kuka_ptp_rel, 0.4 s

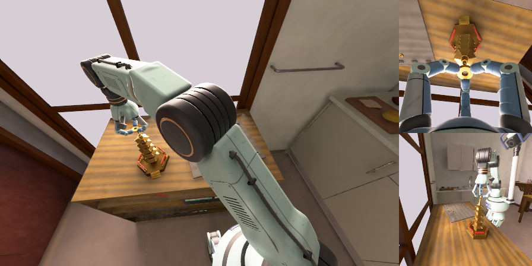R joints -45 40 55 -4 81 -25, 447 432 288, -1 -1 -100, 34 94 -1, 23, tips 0 -20 132, 17 9 132, -17 10 131. Torso joints 307. Base. Head -6 50. Camera 46 202 715, 64 -7 -77, -11 -99 0

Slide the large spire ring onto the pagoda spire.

PTP_REL {A1 -0.02, A2 0.12, A3 0.34, A4 -0.01, A5 -0.47, A6 0.05}
GRIP(8.9)
